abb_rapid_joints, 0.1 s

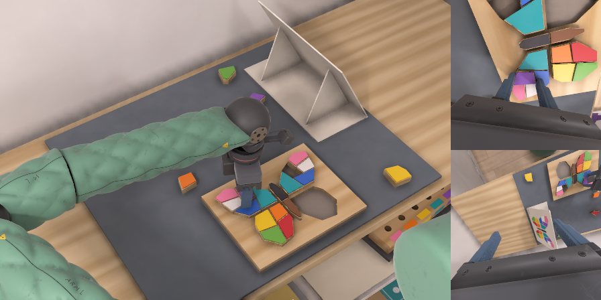R joints -19 131 33 106 129 -86 33, 666 -391 430, 0 0 -100, 0 100 0, 110. L joints 94 30 -99 117 -91 82 -23, 628 -16 51, 0 0 -100, -94 34 0, 44. Torso joints 559. Camera -71 392 1092, 59 -31 -75, -46 -89 0
T_ROB_R: MoveAbsJ [-18.7,131.3,32.6,105.5,129.0,-86.4,32.9], vmax, fine, tool0;
T_ROB_R: g_MoveTo 110.0;
T_ROB_L: MoveAbsJ [93.8,29.6,-99.3,116.9,-90.8,81.8,-22.6], vmax, fine, tool0;
T_ROB_L: g_MoveTo 44.1;
Set_torso [559.2];

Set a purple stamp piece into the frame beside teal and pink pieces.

T_ROB_L: MoveAbsJ [93.7,29.6,-99.3,116.8,-90.8,81.8,-22.6], vmax, fine, tool0;
T_ROB_L: g_MoveTo 59.1;
